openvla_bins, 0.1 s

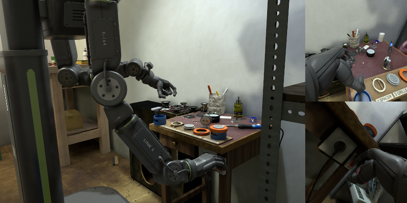R 208 236 805, 64 61 47, 60 -78 19, 33, tips 13 16 105, 17 60 105, 3 63 105, -10 64 102, -23 65 92. L 76 -17 1041, 43 86 -27, -73 16 -67, 33, tips 13 -8 92, 13 -70 93, 5 -37 62, -8 -34 55, -18 -33 50. Base. Camera 858, -4 -98 -19

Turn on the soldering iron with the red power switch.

128 128 128 128 128 128 109 128 128 128 128 128 128 128 128 128 128 128 128 128 128 128 128 128 128 128 128 128 105 128 128 128 128 128 128 128 128 128 128 128 128 128 128 128 128 128 128
